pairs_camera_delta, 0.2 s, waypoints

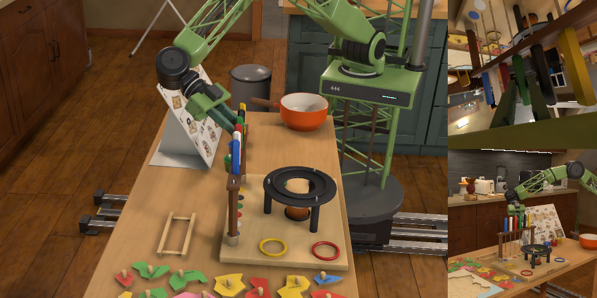R 41 -43 1390, 71 67 -21, 58 -40 71, 23. Base. Camera 885, 0 -87 -49

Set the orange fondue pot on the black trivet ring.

position x=-1 y=-1 z=+0 grip=+10 | base forward=+0 left=+0 turn_left=+0.0
